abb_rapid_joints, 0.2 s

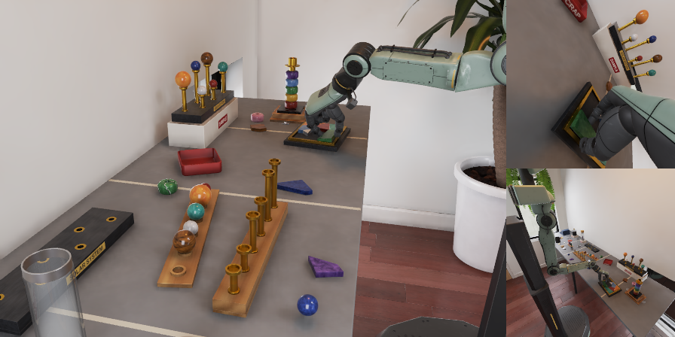R joints 23 -12 103 -21 -58 -13, 416 -229 38, -24 -42 -87, 95 -27 -13, 18, tips 19 31 148, 20 81 150, 8 54 76, -13 51 68. Torso joints 835. Base. Camera 431 1057 452, 14 -91 -38, -99 -16 0
MoveAbsJ [23.2,-11.9,103.3,-21.3,-58.2,-12.6], vmax, fine, tool0;
g_MoveTo 17.9;
Set_thumb [18.7,30.5,148.4];
Set_index [20.1,80.6,150.1];
Set_middle [8.3,54.4,75.9];
Set_ring [-13.4,51.5,68.1];
Set_torso [835.0];
Set_base [0.0,0.0,0.0];

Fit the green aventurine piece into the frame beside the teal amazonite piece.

MoveAbsJ [23.2,-11.9,103.4,-21.3,-58.3,-12.6], vmax, fine, tool0;
g_MoveTo 3.1;
Set_thumb [19.1,37.2,146.9];
Set_index [21.3,73.2,148.5];
Set_middle [8.3,54.4,75.8];
Set_ring [-13.3,50.7,68.8];
Set_base [0.1,0.0,0.0];
